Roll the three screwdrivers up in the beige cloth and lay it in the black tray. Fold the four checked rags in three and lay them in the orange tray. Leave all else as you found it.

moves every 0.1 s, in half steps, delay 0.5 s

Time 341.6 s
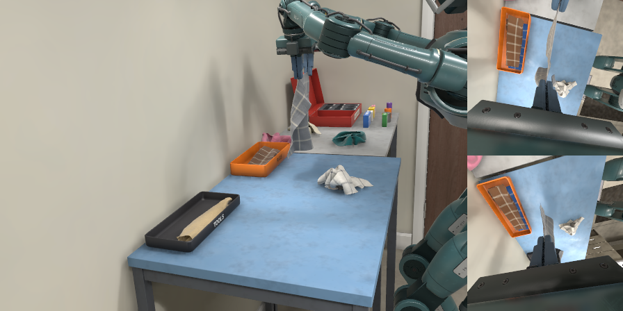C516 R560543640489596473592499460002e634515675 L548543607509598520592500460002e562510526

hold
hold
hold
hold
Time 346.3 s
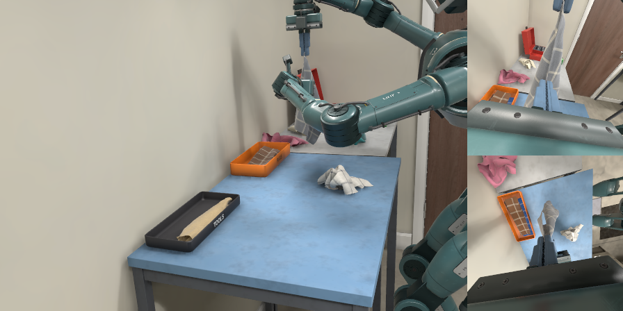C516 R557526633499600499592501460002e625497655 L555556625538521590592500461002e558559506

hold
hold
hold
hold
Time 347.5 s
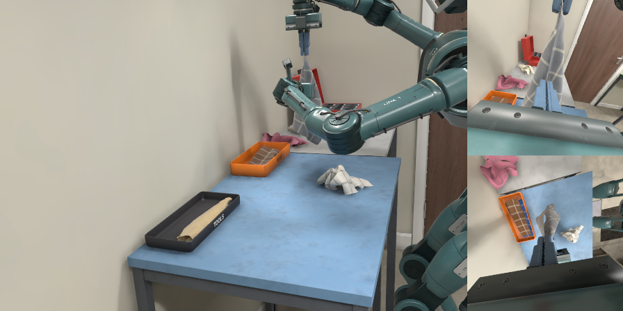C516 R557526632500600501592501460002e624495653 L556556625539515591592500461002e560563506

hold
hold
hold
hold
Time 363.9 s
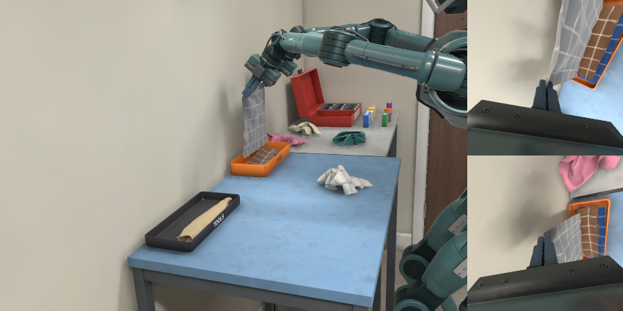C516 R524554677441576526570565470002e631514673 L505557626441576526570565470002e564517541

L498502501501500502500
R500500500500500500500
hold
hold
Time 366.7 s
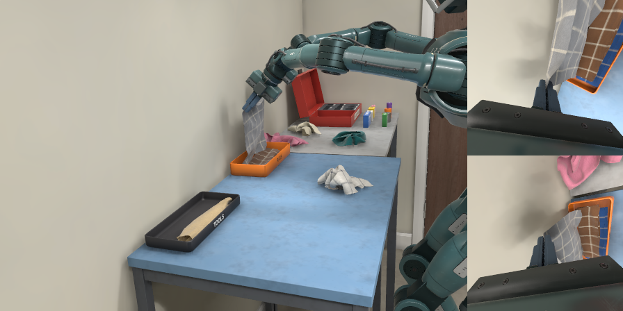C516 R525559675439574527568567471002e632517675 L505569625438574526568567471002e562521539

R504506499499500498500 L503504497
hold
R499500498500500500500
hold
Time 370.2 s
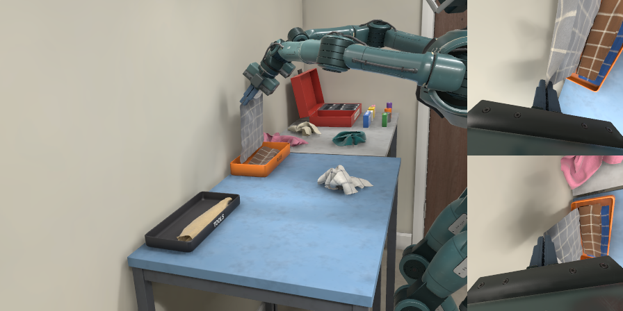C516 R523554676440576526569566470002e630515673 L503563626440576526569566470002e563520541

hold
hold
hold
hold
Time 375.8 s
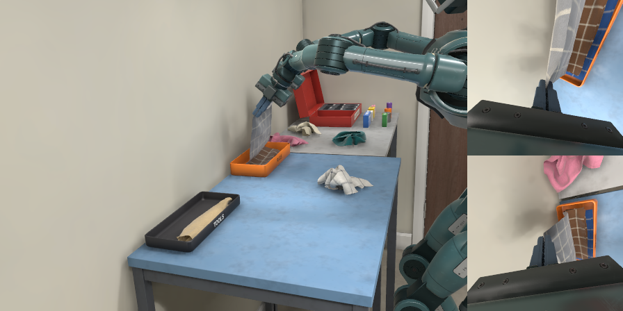C516 R531566672442577525571564470002e635517677 L514573620442578525571563469002e560521533

R507528497499500496500 L510522497499500496500
R509528498499500496500 L509524495499500496500
R509524498497500497500e497502500 L506520495499500496500
R506518498497500497500 L506516498497500497500
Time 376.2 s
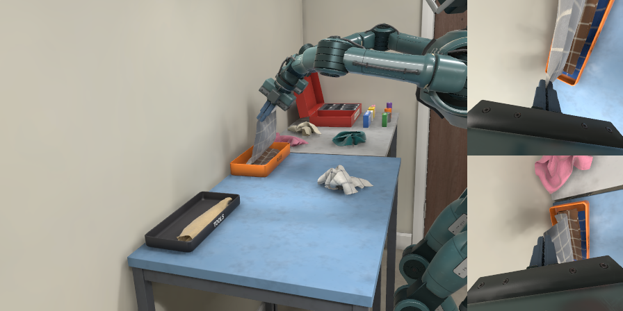C516 R534571671444579524572561468002e637519679 L517577619444579524573561468002e560522532

hold
R500504500
hold
hold
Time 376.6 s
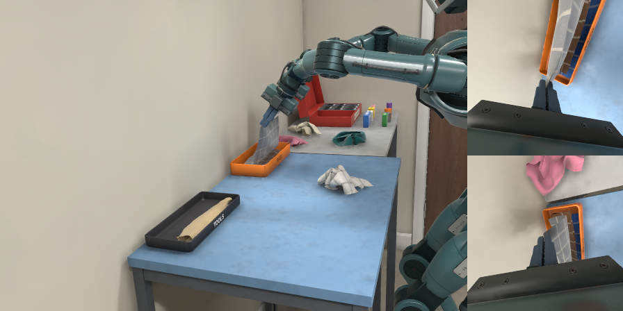C516 R536577670446581523574558467002e636521679 L519582618446581523574558468002e559523532

hold
hold
hold
hold
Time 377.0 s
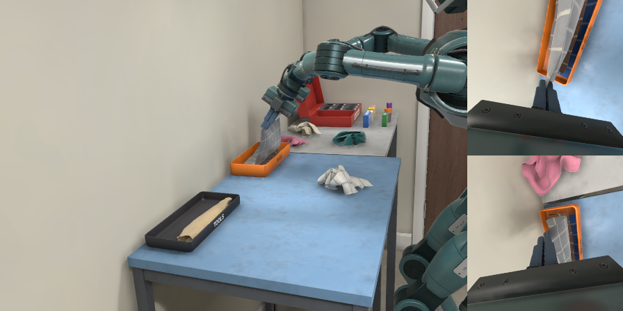C516 R537579670447582523575557467002e636521679 L520584617447582522575557467002e559524532

hold
R497506500 L502510499
R491510502502500499500 L502520499502500499500
R487516503 L497522500
R485516504 L493516503
R485518507 L489512506
R484516508 L485510507
R482514507 L482510507
R482514507501500502500 L482510507
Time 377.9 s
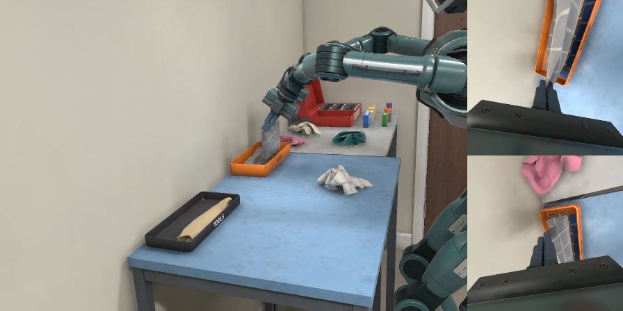C516 R535580670448582523575557467002e635522679 L520586617448582523575557468002e559525532

R481512508 L485510507
R482512510 L484512508500500503500
R481514508500500503500 L481512508
R481514508 L481512508
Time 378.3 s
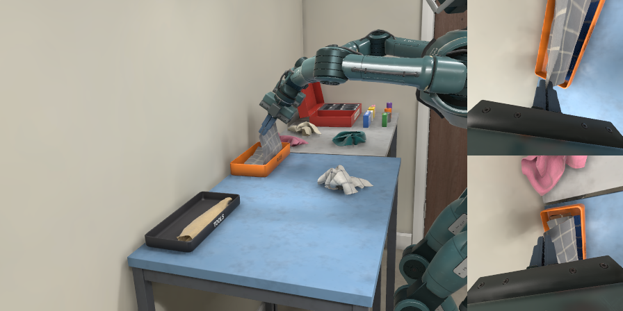C516 R532584672448582523575557467002e632524677 L517589619448582523575557468002e559527533

R481512508 L482512507
R482512507 L482512507501500502500
R482514507501500502500 L482512507
R482516510 L484514508501500502500
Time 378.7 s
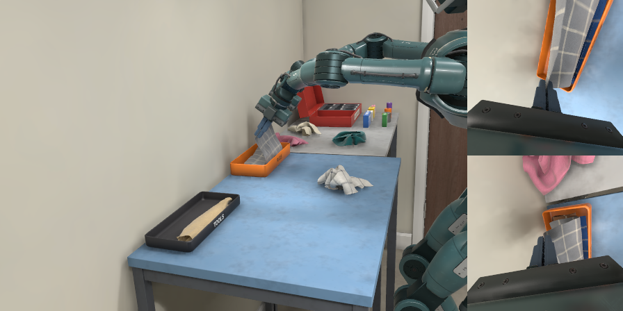C516 R529586673447582524575558468002e629526675 L514591620447582523575558468002e560529536

R480518511501500502500 L482518510501500502500
R479518506501500504500 L479518509
R482520507 L481518508501500504500
R482518507 L484516508
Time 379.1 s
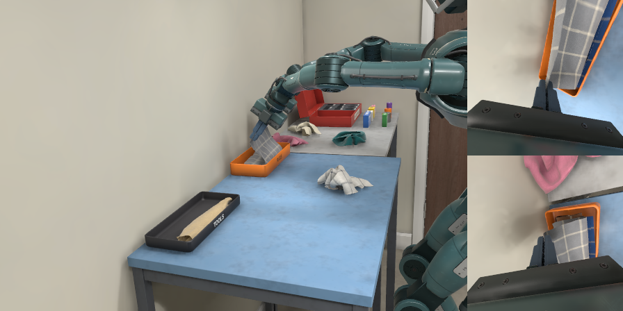C516 R524589675447581523574558468002e626529673 L510593622447581523575558468002e560532538

R485514507501498502500 L485512504
R489512506503500503500 L488510504501500502500
hold
hold
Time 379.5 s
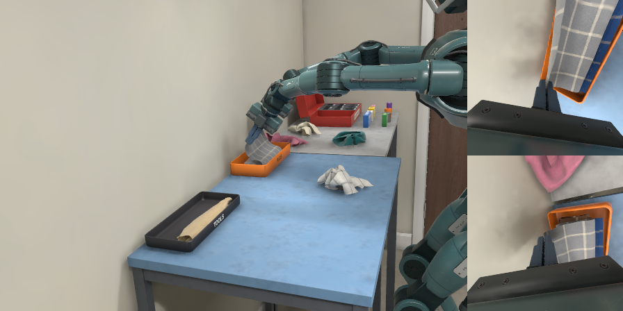C516 R520594677445580524573560468002e623533670 L506597624446581524574559468002e562536541

R500500500
L499500498
hold
hold
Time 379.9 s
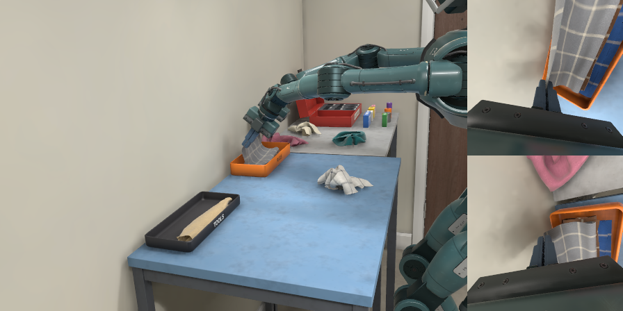C516 R517596678444579525572561469002e621536668 L503600625444579524573561468002e563539544

R497504500 L494506502501500502500
R496510501500498503500 L487510503
R494516499 L483514504500500503500
R496516501 L484516505
R497514500 L491516505501500502500
R502514499 L497512500
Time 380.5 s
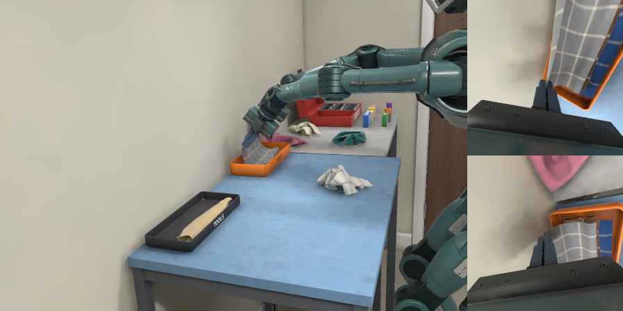C516 R517597678444579525572562469002e621536668 L503600625444579524573561469002e563539544

R511514494499500498500 L506512498499500498500
R518512493498500494500 L511510494499500496500
R521510494 L515510496499500496500
R519508492499500496500 L513508494499500496500e496490495
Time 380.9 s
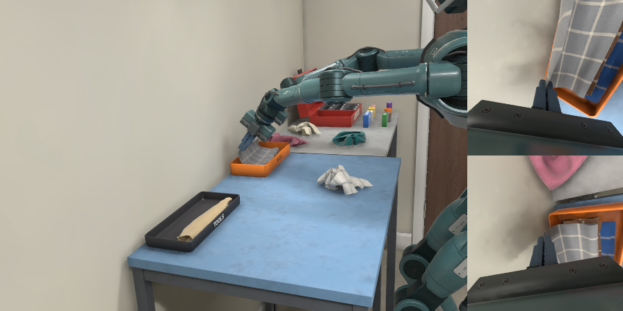C516 R516600678443578524572562469002e620538667 L499603626443578525572562469002e564542547

R519510492496500495500 L515510493496500495500e497494497
R519508492496500495500 L514508491496500495500e497498493
R518510493498500494500 L515510493499500496500e494502492
R516510492 L515508493499500496500e495494491
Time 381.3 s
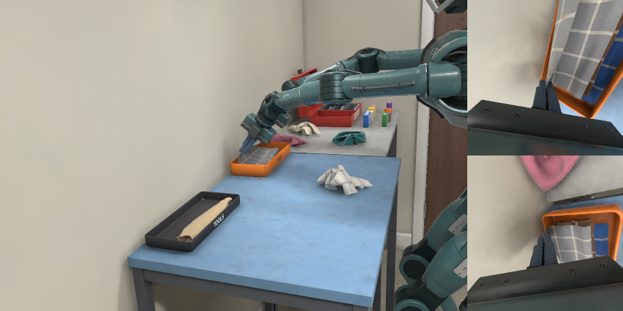C516 R519602677445580524573560469002e621539668 L501606625444579525573561469002e564543547

R516510492499500496500 L515510493e495500494
R516512495 L513512494499500498500e497502493
R515516496 L513514494499500498500
R513518494499500498500 L513514494
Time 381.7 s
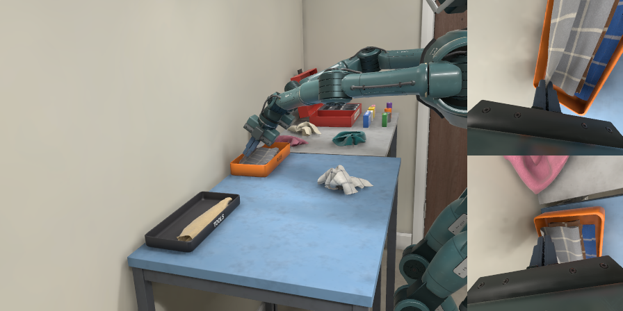C516 R523604676447582522575557468002e623538670 L504608624447582523575558467002e564543546

R513516494 L513514494500500497500
R513514494e504496505 L512512496
R515512493 L513508494500500500500
R515508493501500502500 L512506493500500503500
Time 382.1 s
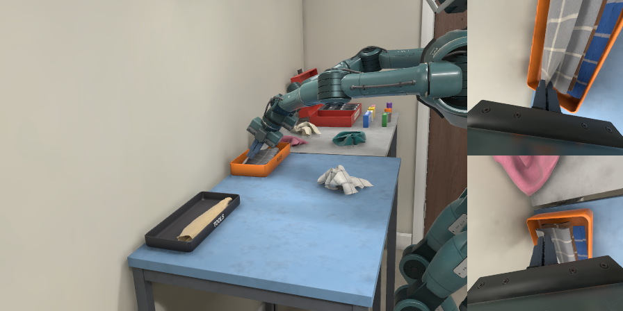C516 R526606674449583522577555467002e624538671 L507610622448583522576556467002e563542544

L507502497
hold
R500500500
L500500500
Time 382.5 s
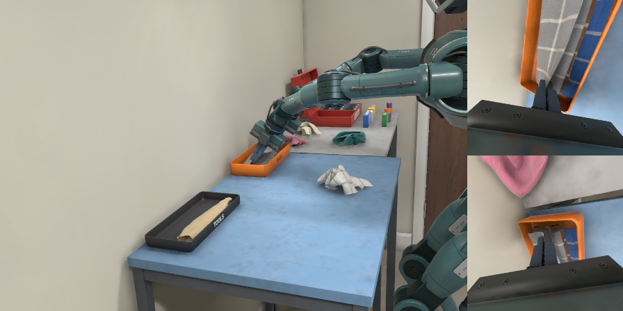C516 R529610673450584521577555467002e626538673 L510613621450583522577555467002e562543542

hold
hold
R500500500498500501510 L500500500500500500510
R500500500498500501506 L500500500500500500505
R500500500500500500504 L500500500500500500506
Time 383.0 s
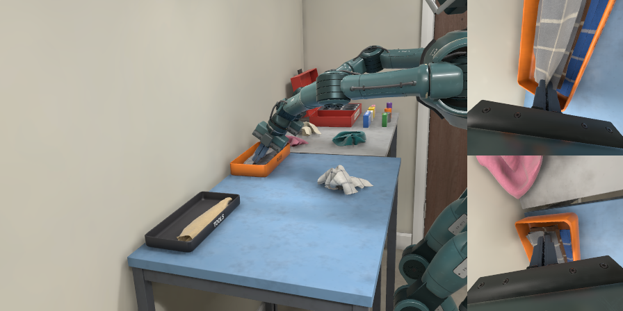C516 R530611672449583522577555467002e627538674 L511613621449583522576556467002e561543541

hold
hold
hold
hold
R502498499 L502498499
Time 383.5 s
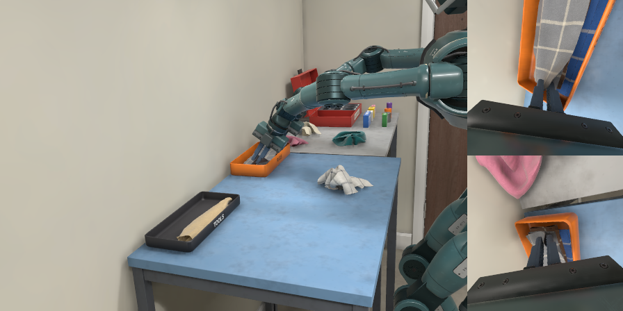C516 R530611672449583521576556467006e627538674 L511613621449583522576556467011e561543540

R504494499 L504494499
R509486498500500500504 L507486497
R512482496 L512480496
R513478494 L513476494
R516474495 L516474492500500500505
R519468492 L519468492e493470485
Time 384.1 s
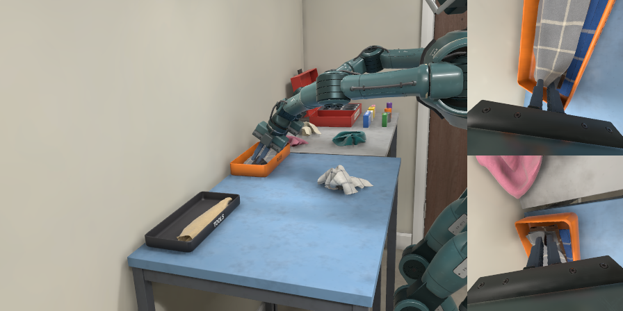C516 R530611672449583521576556467009e627538674 L511613620449583522576556467009e561543540

R525462490500500500507 L522460490500500500509
R530450486 L531452488
R536446487502502499505 L536446484500500500505
R534440485 L537440485
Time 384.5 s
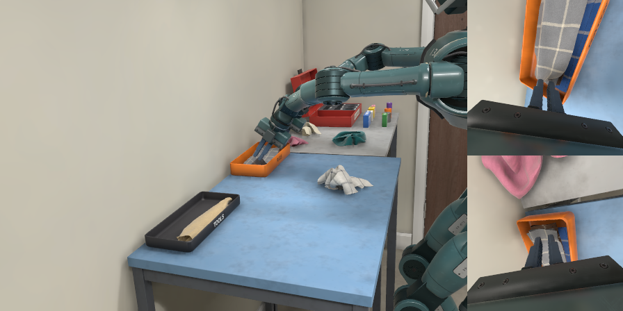C516 R533607671449583521576556467013e629535676 L513609620449583522576556467009e560540538

R534442485500500500505 L534444485500500500505
R530452489 L530454489e501462486
R522468492e518478506 L521468491e502472490
R509484495 L512484496
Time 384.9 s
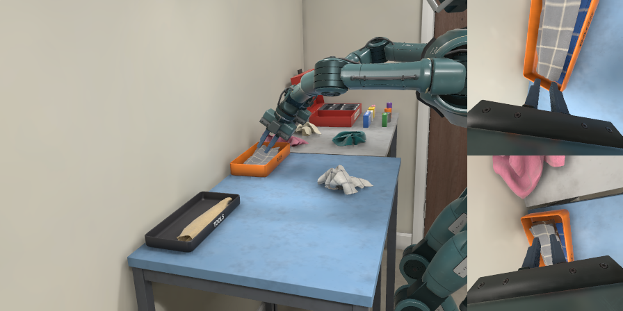C516 R538599669449583521576556467020e634530679 L519601617449583523576556467020e559533534

R502496499 L503496497
hold
hold
R511500476498498488500 L509500482494502489500
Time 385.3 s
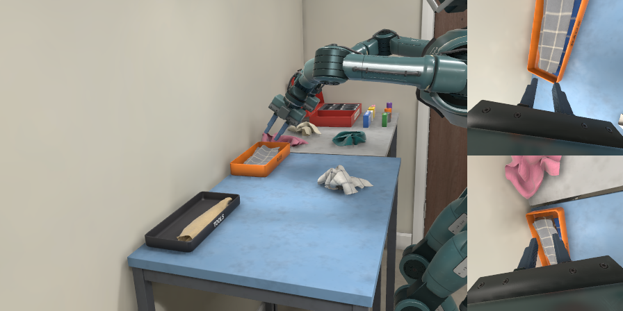C516 R545587666448583522576556467030e640524682 L526589614448583523576556467030e558525529

R524500450495494478500 L520500461489506480500
R532496428497492474500 L526500446488508476500
R537498421497494474500 L529500440488508476500
R540498416496494473500 L531498434487508474500
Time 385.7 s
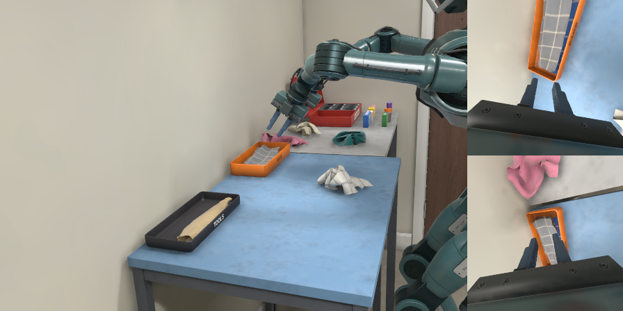C516 R546585665449583522576556467030e641522682 L527587613448583523576556467030e558523528

R542496412496494473500 L533498429485506476500
R542496412496494473500e464480465 L533498429487506477500
R539496414494494474500 L533498432487508477500e502490452
R537496421494494474500 L529496438488508476500
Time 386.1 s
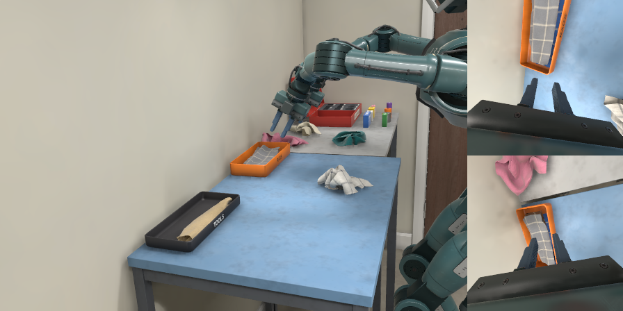C516 R551585656459589519583545469030e638520680 L531587607459589519580545461030e557523522

R534496428494494474500 L527496445487508474500
R529498440496494473500 L525498454485508476500
R523498455495494475500 L519498466487506477500
R514498476497496484500 L510500481493504485500
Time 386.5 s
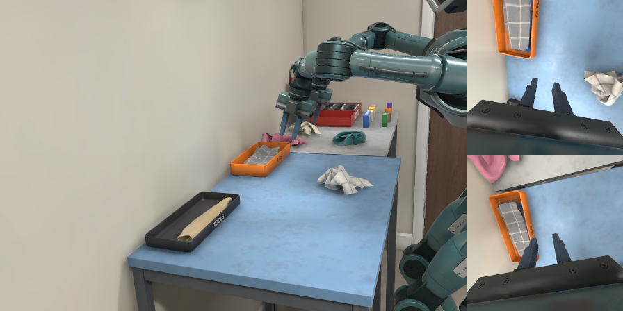C516 R559584637476596514592527471030e631516674 L538587592476596512584527454030e556522511

R504500492498498494500
hold
L500500500
hold
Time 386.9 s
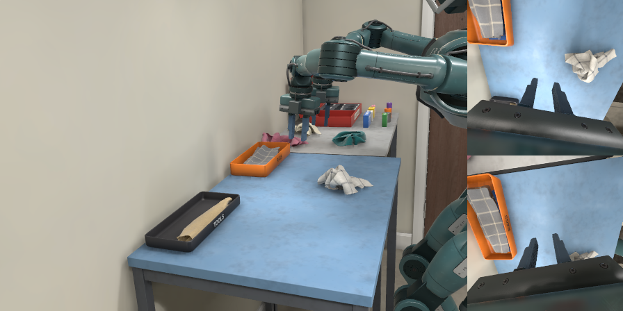C516 R567584622495599510597507475030e623515666 L543586580494600503584507447030e557522504

hold
R499504496496490508500
R501510492490480516500
R501512489487474519500
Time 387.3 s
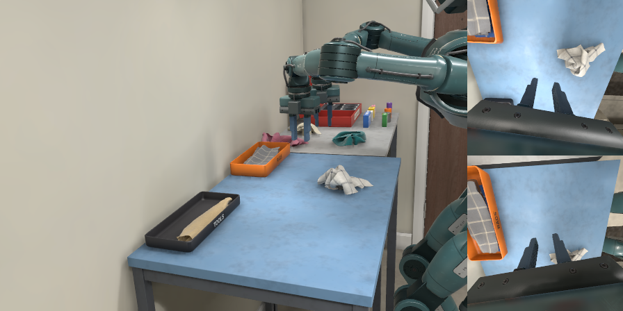C516 R568584619502600508597500477030e621516664 L545586577501600500584500445030e557522503

R501512486487474519500
R503514485488474520500
R503516485488474520500
R503514485487476519500
